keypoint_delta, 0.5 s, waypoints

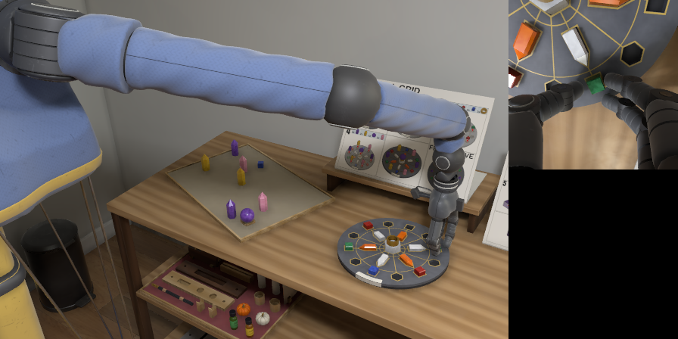R 434 942 1222, 0 100 -1, 58 1 82, 24, tips 0 -24 176, 15 23 178, -15 22 178. Base. Camera 981, -3 48 87, 100 7 0

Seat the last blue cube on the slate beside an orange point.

R496477504498500497503500505t500499500i500501500m500501500
